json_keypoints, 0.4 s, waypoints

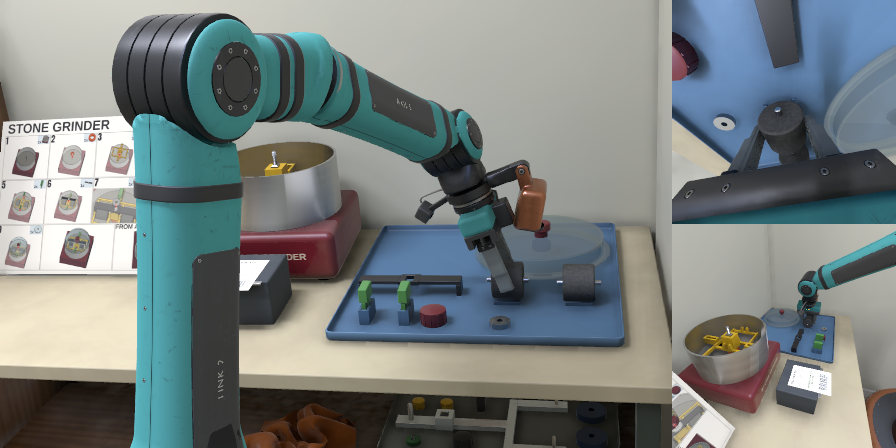R 486 -508 804, -15 -31 -94, 91 -42 -1, 55. Camera -727 -94 1369, 93 -13 -34, -17 -98 -11
{"arm": {"points": [504.6, -471.2, 916.7, 452.1, -492.2, 804.4, 520.7, -523.7, 803.5]}}

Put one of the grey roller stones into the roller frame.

{"arm": {"points": [536.7, -419.3, 1016.6, 503.7, -460.2, 903.8, 569.1, -460.4, 903.7]}}
